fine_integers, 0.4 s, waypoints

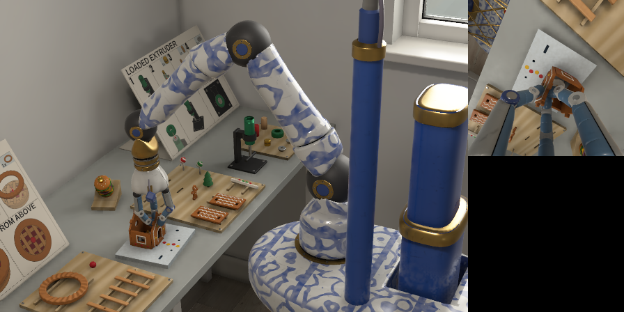R 478 78 65, -5 -2 -100, 99 11 -5, 2, tips 0 -11 147, 6 4 146, -6 5 146. Base. Camera -475 1357 1085, 44 -76 -48, -88 -48 -4
47811,7847,6536,-20776,-23199,710,197,0,-1149,14674,618,441,14626,-629,475,14578,0,0,0

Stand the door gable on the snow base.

47634,7903,6435,-20776,-23204,714,0,100,-70,14158,-3,-269,14191,65,-317,14077,50,-28,3
